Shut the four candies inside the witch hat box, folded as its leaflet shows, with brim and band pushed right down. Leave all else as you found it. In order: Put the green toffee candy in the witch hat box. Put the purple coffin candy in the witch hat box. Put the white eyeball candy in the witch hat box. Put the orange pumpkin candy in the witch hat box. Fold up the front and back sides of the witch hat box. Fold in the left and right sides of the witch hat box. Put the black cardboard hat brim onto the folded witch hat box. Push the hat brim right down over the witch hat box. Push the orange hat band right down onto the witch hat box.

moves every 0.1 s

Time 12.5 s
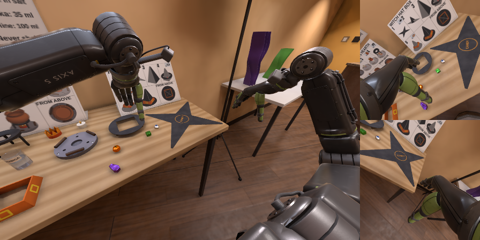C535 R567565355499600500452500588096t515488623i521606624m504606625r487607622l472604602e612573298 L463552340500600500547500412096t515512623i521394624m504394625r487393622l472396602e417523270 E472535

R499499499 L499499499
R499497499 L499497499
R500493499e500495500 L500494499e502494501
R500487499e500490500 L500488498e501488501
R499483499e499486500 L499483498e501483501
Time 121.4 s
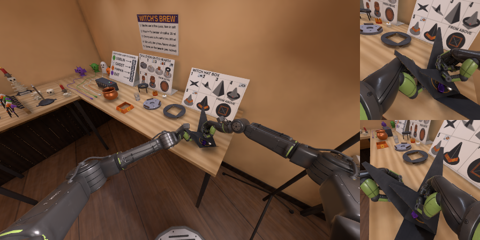C542 R532635368442581488480500598000t518537606i518560610m506543574r490540566l479539560e608584287 L517636365569571514520500402000t518462606i519443608m506457575r491459566l479461560e424602291 E497541

R510494500499500504500i499500500 L501483499
R511492501500500504500i501497498 L502480499
R511493501499500505500 L504479500
R512494501499499505500 L506481500
R512495502499500505500 L507481501500500501500e506489509
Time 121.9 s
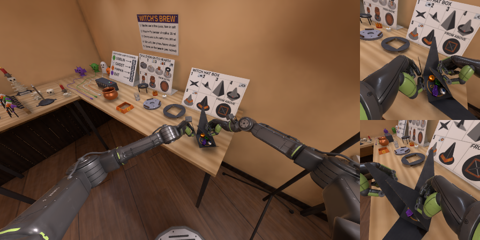C542 R538633369436576486479500598000t518537606i519558608m506543574r490540566l479539560e609585285 L519627366569571514520500402000t518462606i519443608m506457575r491459566l479461560e425598294 E497541

R512496502499500505500i500499500 L507481501e507488510
R511497502500500505500 L509482501e508490508
R510498501500500503500 L511483501500500499500
R509499500 L512485502
R508500500 L513488502
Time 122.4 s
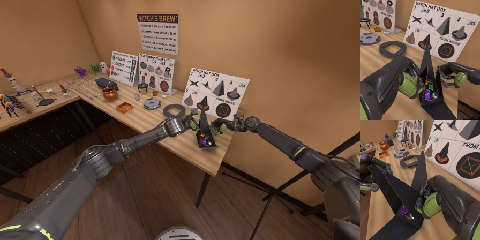C542 R544632371431571486480500598000t518537606i519557608m506543574r490540566l479539560e610587283 L524618367569571514520500402000t518462606i519443608m506457575r491459566l479461560e429593298 E497541

R507502501 L515492502
R507503501 L516495502
R506503500 L517498503
R506503500 L519500503
R505503500 L519503502500500501500
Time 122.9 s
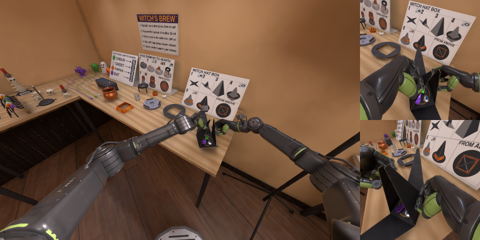C542 R548634372431571486480500598000t518537606i519557608m506543574r490540566l479539560e609588282 L534616369569571514520500402000t518462606i519443608m506457575r491459566l479461560e439592300 E497541

R504503500 L517507502500500503500e521494504
R503502500500500500500 L511513501500500504500
R501501499 L506518500499500504500
R500500499 L504518500499500504500
L503512500500500503500e510496502
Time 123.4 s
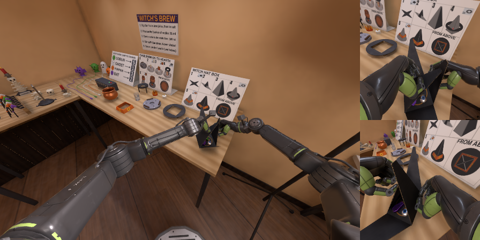C542 R550636372431571486480500598000t518537606i519557608m506543574r490540566l479539560e609589282 L540625370563576513520500402000t518462606i519443608m506457575r491459566l479461560e447592301 E497541

L502508499500499502500e505493503
Re499498502 L500504499e504494503
L500502498t500501501
L499499499
hold
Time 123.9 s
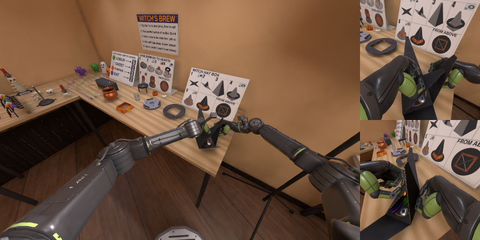C542 R550636372431571486480500598000t518537606i519557608m506543574r490540566l479539560e609588283 L540627370562577513521500402000t518463606i519443608m506457575r491459566l479461560e448590301 E497541

hold
hold
hold
hold
hold
Ri499500499
hold
hold
Ri500500501
hold
hold
hold
hold
Ri500500499
Lt500500499
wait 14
L498495499
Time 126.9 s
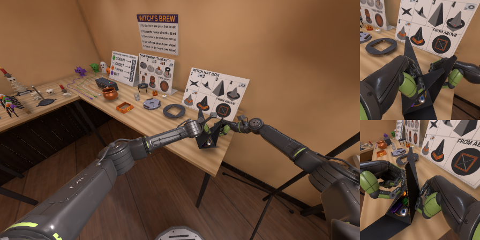C542 R550636372431571486480500598000t518537606i519557607m506543574r490540566l479539560e609588283 L540627370562577513521500402000t517463606i519443608m506457575r491459566l479461560e448590301 E497541

L497490498500500498500
R501496499 L494482498501500496500
R503492499 L491476497501500495500
R506486500 L485474496501500495500
R509483501 L480477495501500496500
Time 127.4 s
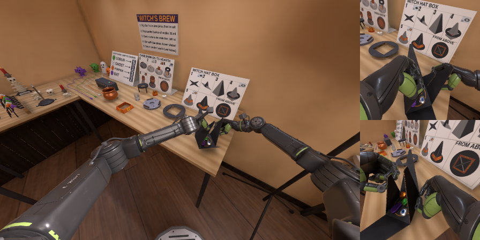C542 R552633372431571486480500598000t518537606i519557607m506543574r490540566l479539560e610587282 L537618370567573514521500402000t517463606i519443608m506457575r491459566l479461560e442589302 E497541

R512480501501500496500 L476483494501500497500e474496500
R514479501502500493500 L474490494e474496499
R514478502502500493500 L475494494
R513478502501500494500 L476495494e481504494
R511478501 L476495494500501501500
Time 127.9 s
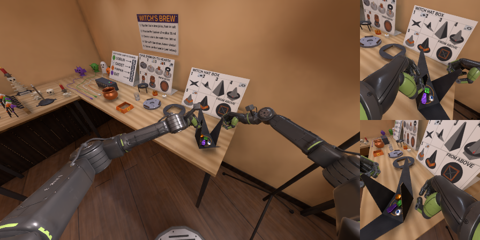C542 R560622374439578488480500598000t518537606i519557607m506543574r490540566l479539560e614580282 L524612367569571515521500402000t517463606i519443608m506457575r491459566l479461560e428588300 E497541

R508479500 L476495494499501503500
R507478500 L475495494499500505500
R506477500 L474495494499500506500
R504480500 L472496494499500506500
R501485499500499501500 L473497494499500506500
